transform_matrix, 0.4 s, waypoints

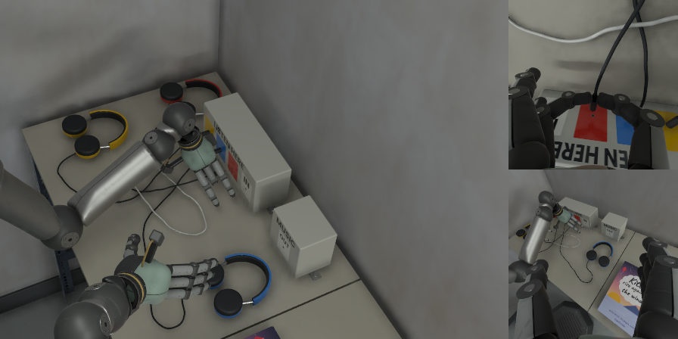R 467 18 1259, 44 72 -54, 84 -54 -2, 126, tips 0 -75 145, 23 74 147, 0 74 147, -23 74 147. L 581 497 902, 33 4 -94, -34 94 -8, 5, tips 0 14 130, 23 -77 145, 0 -9 132, -23 -77 146. Base. Camera 459 -733 2374, 12 64 -76, 99 -11 6
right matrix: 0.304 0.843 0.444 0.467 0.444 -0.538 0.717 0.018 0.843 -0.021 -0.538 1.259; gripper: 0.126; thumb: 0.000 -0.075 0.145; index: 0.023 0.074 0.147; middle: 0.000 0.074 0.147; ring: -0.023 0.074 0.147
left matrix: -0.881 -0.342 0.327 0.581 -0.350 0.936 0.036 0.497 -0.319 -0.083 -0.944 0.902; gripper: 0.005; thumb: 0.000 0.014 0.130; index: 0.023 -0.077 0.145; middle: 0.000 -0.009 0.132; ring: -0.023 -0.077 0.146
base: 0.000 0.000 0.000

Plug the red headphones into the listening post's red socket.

left matrix: -0.869 -0.331 0.368 0.596 -0.337 0.940 0.049 0.503 -0.362 -0.082 -0.929 0.898; gripper: 0.000; thumb: 0.000 0.006 0.125; index: 0.023 -0.078 0.145; middle: 0.000 0.004 0.123; ring: -0.023 -0.077 0.145
